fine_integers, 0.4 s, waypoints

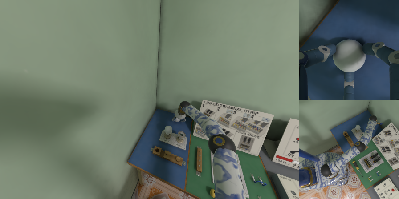R 670 399 32, 32 21 -92, -77 -50 -38, 49, tips 0 -32 146, 28 16 146, -29 16 146. Base. Camera 9 206 724, 63 50 -59, 62 -78 0
66967,39904,3171,-24463,13254,-2558,4919,0,-3219,14635,2815,1623,14611,-2884,1625,14612,0,0,0

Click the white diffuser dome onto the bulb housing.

65366,38885,9254,-24464,13254,-2558,3420,0,-1979,14247,1276,757,14024,-1280,715,14033,7,3,0
